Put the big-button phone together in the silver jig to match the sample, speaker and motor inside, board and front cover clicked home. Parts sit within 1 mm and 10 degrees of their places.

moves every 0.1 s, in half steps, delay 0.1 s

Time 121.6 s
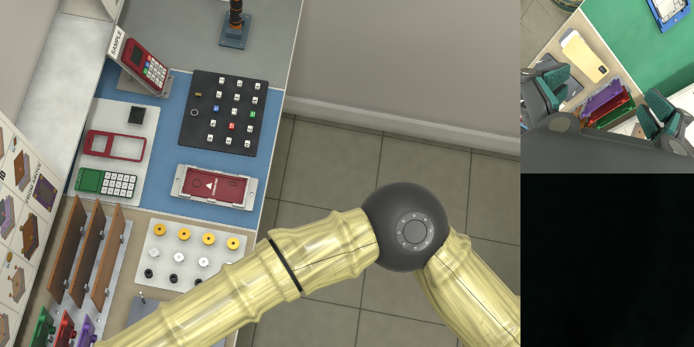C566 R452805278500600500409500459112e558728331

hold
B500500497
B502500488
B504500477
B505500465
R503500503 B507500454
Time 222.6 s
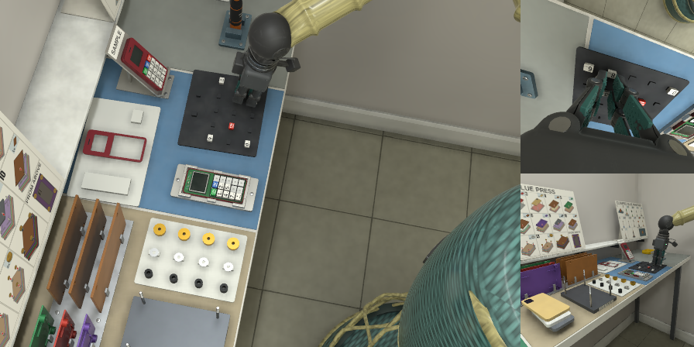C566 R511856454483599503485500401013e626758492

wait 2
R499498497
R499490493499500502500
R497482481498500504500
R492474455495500506500
R486472424490500507500
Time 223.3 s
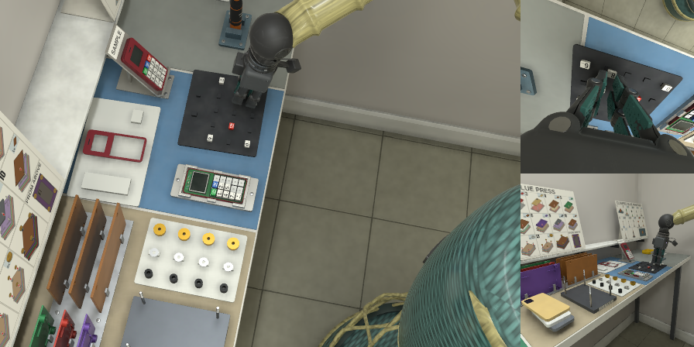C566 R510853449481598501485498401013e626757492

R479476394490500508500e467498492
R476480373486500511500e457504489
R475488366485500513500e452512490
R477494369486500511500e447518487
R480504384486500511500e447524485
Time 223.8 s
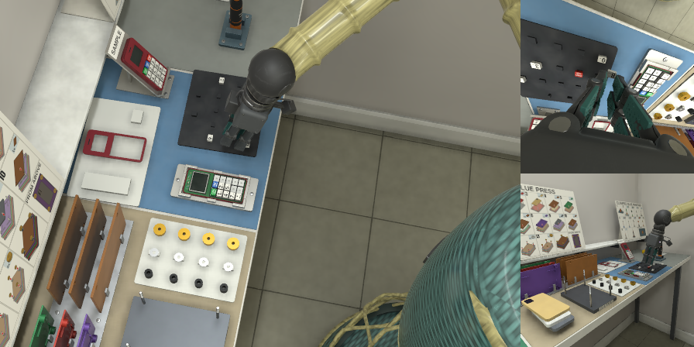C566 R504849420472596492486487402013e617757490

R483510407489500510500e456524487
R488514438492500507500e469520491
R494516464494500504500e486520498
hold
hold
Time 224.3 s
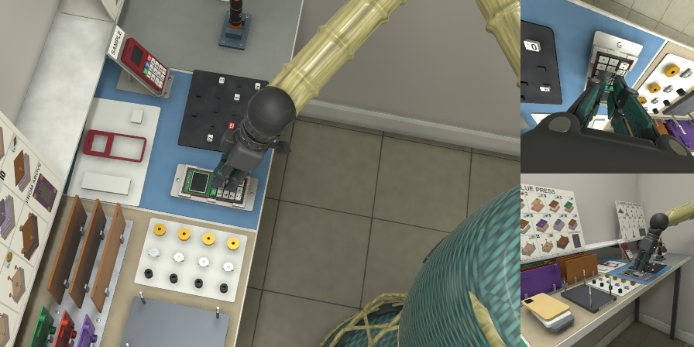C566 R501851402466593484486479403013e606763487

hold
hold
hold
R499504497
R499508497
R501510498
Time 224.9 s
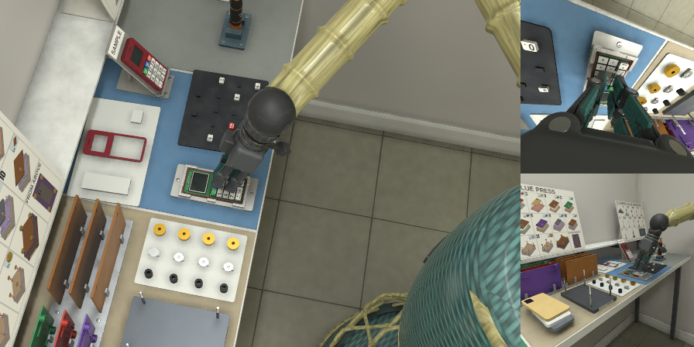C566 R501852402467593484486479403013e606764487

R500508500
R500504500
R500502500
hold
R502500501
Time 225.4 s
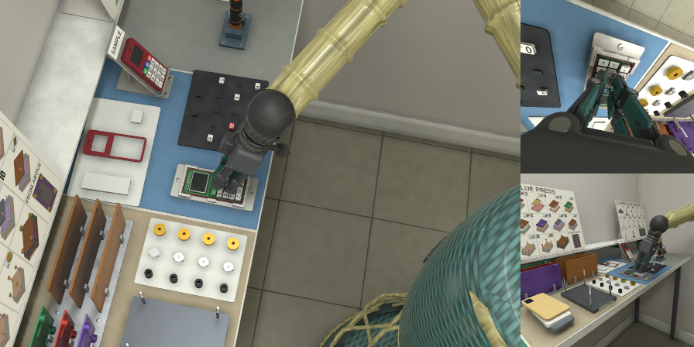C566 R501854402466593484486479403013e606764487

hold
hold
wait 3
R500500500502502501510
R500500500502500501507
R500500500500500500500
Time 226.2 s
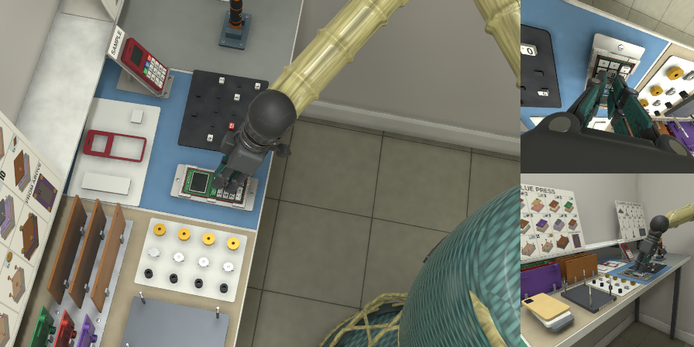C566 R501854402466593485486479403018e606764487

hold
hold
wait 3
R502488505503500497500
R505476518507500494500
R511476549511498490500
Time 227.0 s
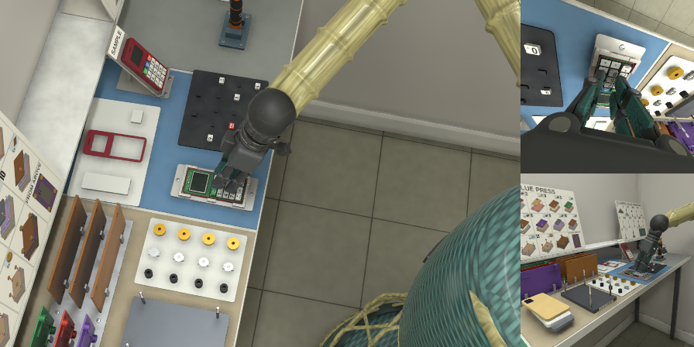C566 R502852403467594486485481403020e606763487

R516486582515498485500e523468504
R520504597519498482500e521478503
R520520592519500482500e513482501
R513526563515500487500e504496502
R506526536510500492500e496502500
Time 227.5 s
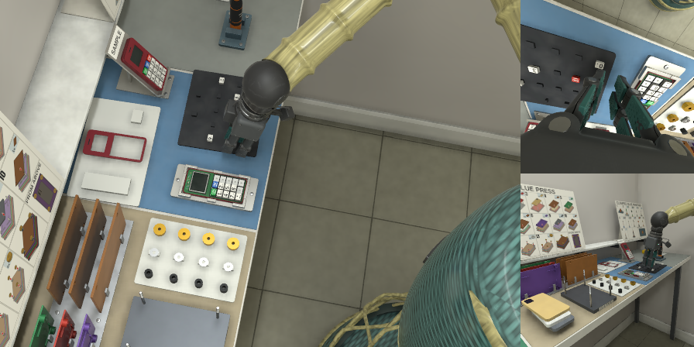C566 R506852425480598500485497401020e611756488

R504522515
R500514504
R500506500
hold
hold
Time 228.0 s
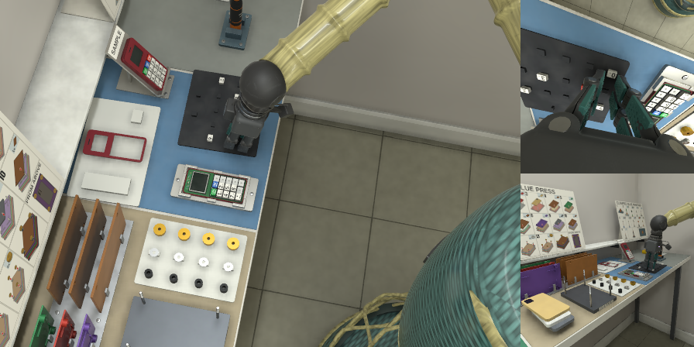C566 R507856428483598503485500401020e610757488

hold
hold
R501500498502500501487
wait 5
R498492495497500501500
R499480488495500502500
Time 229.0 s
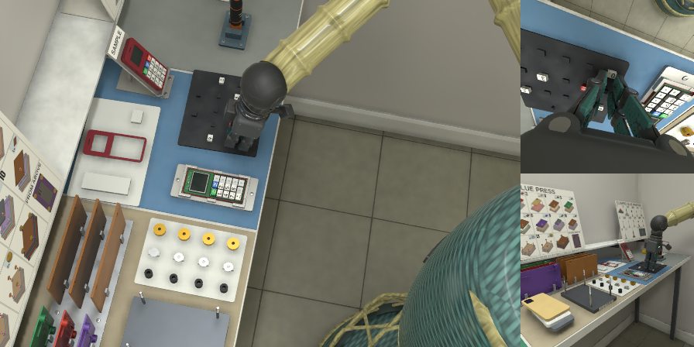C566 R507856427482598504485501401013e610756488

R498470466490500507500
R493466433485500513500
R491472408482500516500
R490486399480500515500e484526497
R492504415483502514500e487536501
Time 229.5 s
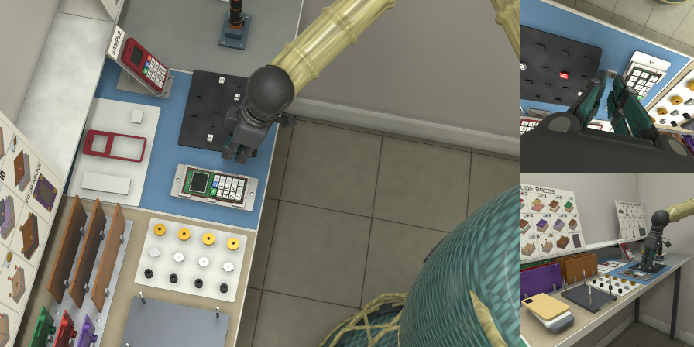C566 R506849414474596494485490402013e610756488

R496516446486500511500
R498516475492500507500
R500508491497500503500
R499502497
hold
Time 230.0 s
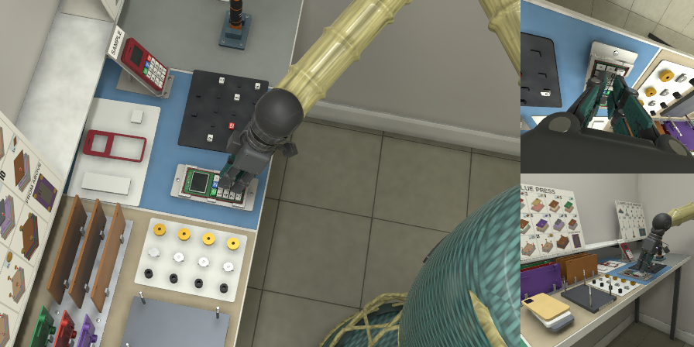C566 R504852402467593485486479403013e608763488

hold
hold
R500504500
R500508500
R500508500
R502506501
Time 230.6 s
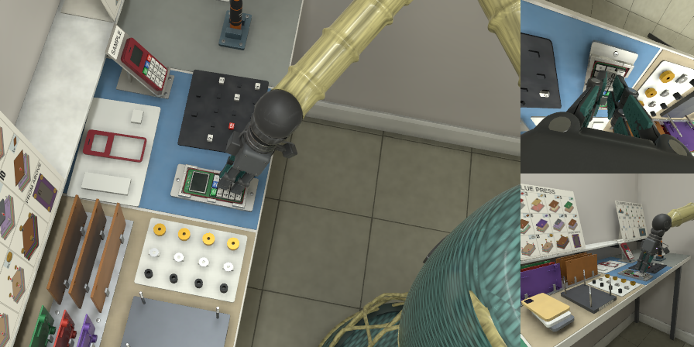C566 R504853402467593485486479403013e608763488

R503504499
R501504498
R500502500
R501500503
hold
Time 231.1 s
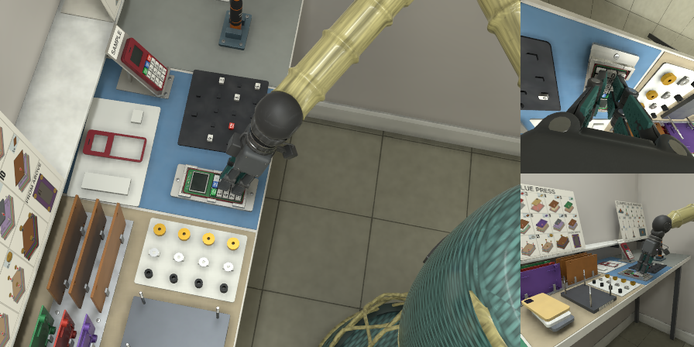C566 R504854402467593485486479403013e608764488

hold
hold
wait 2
R501500498500500500510
R501500498500500500507
hold
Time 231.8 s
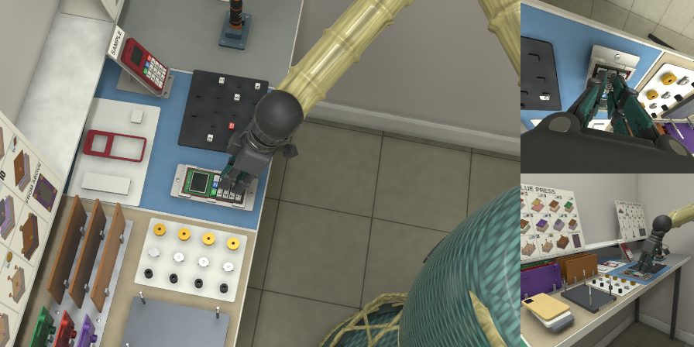C566 R505854402467593485486479403016e608763488

R500500500
hold
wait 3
R498490505
R497480516503500497500
R493476545508500493500
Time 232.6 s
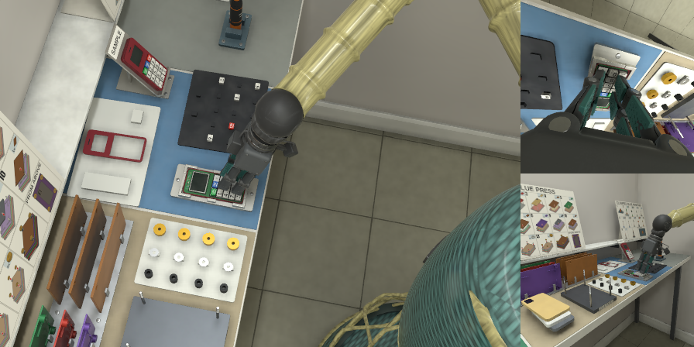C566 R505852403467593485486479403020e608763488

R486480575513500490500e511476500
R479492600516500488500
R478506613517498486500
R480516607515498485500
R484522589515500487500
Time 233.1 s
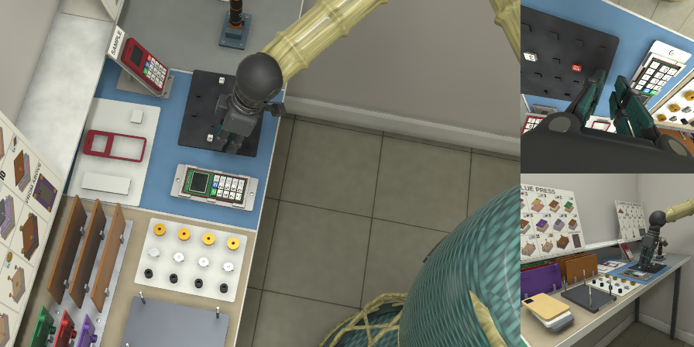C566 R500851429478598497486494401020e610756488

R489522559510500492500
R492520532509500495500
R497518512e494510499
R499512502
R500506500500500500500
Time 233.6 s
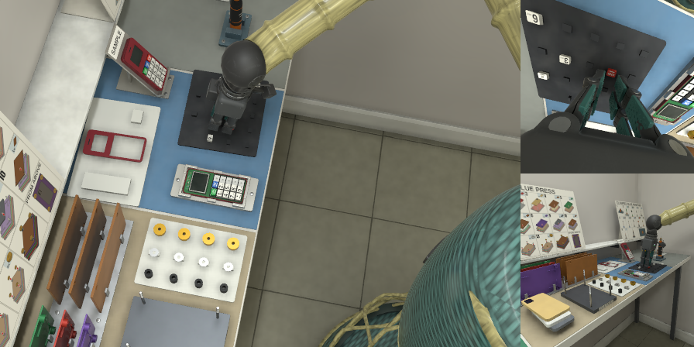C566 R498856438483598503485501401020e608758487

hold
R501500498
hold
hold
hold
R500500500500500500487
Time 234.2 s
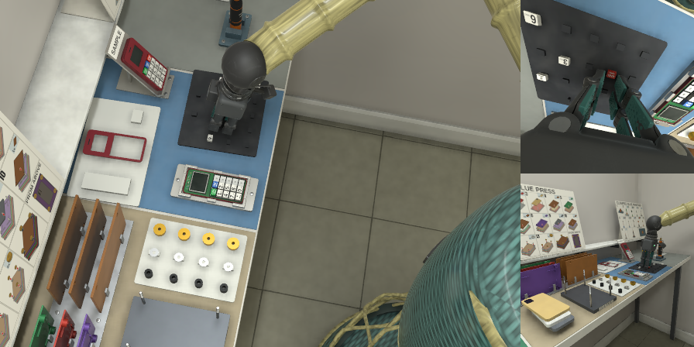C566 R498856438483598503486501401020e608758487

hold
hold
hold
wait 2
R498492495499500502500
R496478485497500503500
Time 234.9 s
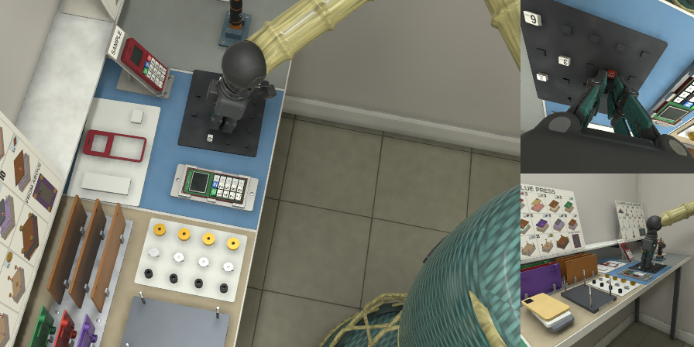C566 R498856438483598503486500401013e608758487

R492468459492500507500
R485466421485502513500
R479474394482502516500
R477488385480502515500e476524496
R480502403483500514500e477534496
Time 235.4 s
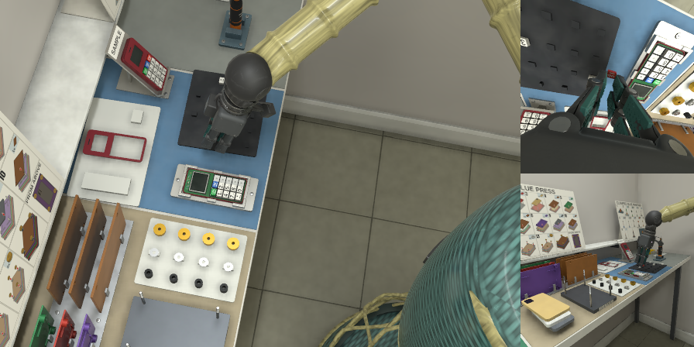C566 R495849420473596493485488402013e607757486

R488516438488500512500
R494518469492500507500
R499508488
hold
hold
